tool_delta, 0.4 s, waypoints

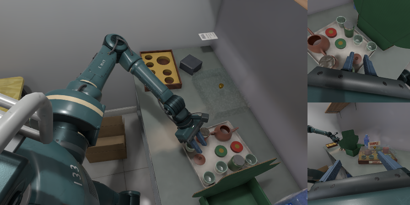R 125 613 -335, 48 7 87, 87 -8 -48, 110. L 202 714 337, 55 72 -41, -59 0 -81, 29. Base. Camera 1479, 2 79 61, 100 -2 0

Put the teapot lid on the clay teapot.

R500500500 L477502548498501502500 B500500500
